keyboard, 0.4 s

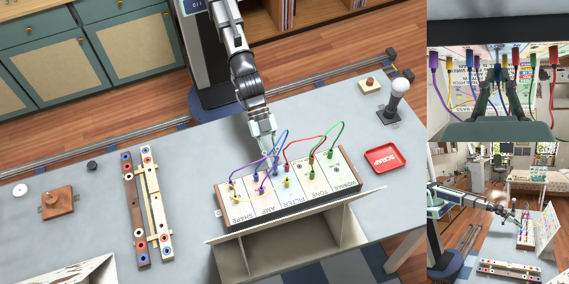R 38 995 573, 22 57 -79, 96 0 27, 13. Base. Camera 1903, -12 83 55, 99 14 0

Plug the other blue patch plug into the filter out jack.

> a1 f34 x13
